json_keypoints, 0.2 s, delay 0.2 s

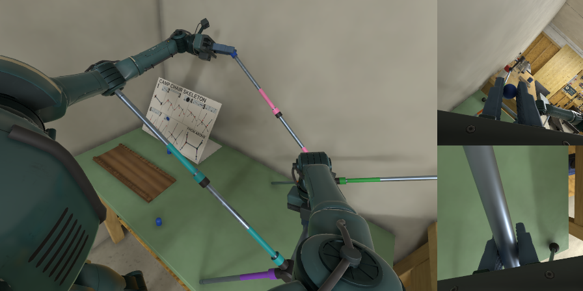R 607 -107 175, 13 -30 -94, 40 -86 33, 18. L 624 412 500, 61 -79 2, -71 -53 45, 19. Base. Camera 206 -227 677, 42 67 -61, 87 -48 8
{"right": {"points": [591.1, -71.0, 288.6, 599.7, -90.7, 169.0, 614.9, -123.5, 181.6]}, "left": {"points": [551.6, 506.8, 497.6, 610.7, 401.2, 508.8, 638.2, 421.8, 491.3]}, "base": [0.0, 0.0, 0.000]}

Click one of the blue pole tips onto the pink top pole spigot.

{"right": {"points": [590.5, -71.4, 280.7, 602.2, -98.9, 164.0, 610.2, -116.2, 170.6]}, "left": {"points": [556.8, 492.6, 489.4, 622.5, 391.9, 494.6, 636.9, 402.8, 485.0]}}
